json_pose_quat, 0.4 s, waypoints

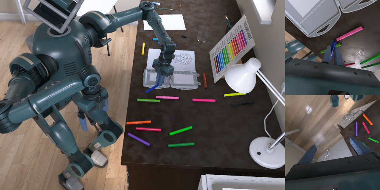R 400 -221 1064, -1 -1 -100, 0 100 -1, 110. L 379 301 841, -5 -24 -97, 97 -26 1, 11. Base. Camera 972 -772 1937, -39 60 -70, 83 55 1
{"right": {"position": [0.400, -0.221, 1.064], "rotation": [0.004, 0.000, -1.000, 0.003], "gripper": 0.110}, "left": {"position": [0.379, 0.301, 0.841], "rotation": [0.080, 0.787, 0.605, -0.095], "gripper": 0.011}, "base": [0.000, 0.000, 0.000]}

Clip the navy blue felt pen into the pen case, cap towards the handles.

{"right": {"rotation": [0.004, 0.000, -1.000, 0.004]}, "left": {"position": [0.303, 0.365, 0.845], "rotation": [0.095, 0.639, 0.759, -0.079], "gripper": 0.007}}
